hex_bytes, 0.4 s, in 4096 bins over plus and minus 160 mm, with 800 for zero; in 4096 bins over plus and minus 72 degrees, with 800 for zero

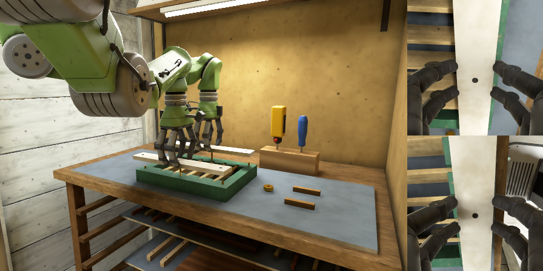R -73 208 711, 1 100 -1, -54 0 -84, 38, tips 18 -27 146, 18 27 146, -18 27 146, -18 -27 146. L 14 208 871, -1 100 0, 50 0 87, 38, tips 18 27 146, 18 -27 146, -18 -27 146, -18 27 146. Base. Camera 310, 0 20 98, 100 1 0

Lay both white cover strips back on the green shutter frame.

7EB80A8027FC8017F4D108008008008008008008008008008008008007EB8098018037FC80CD10800800800800800800800800800800800800800800800
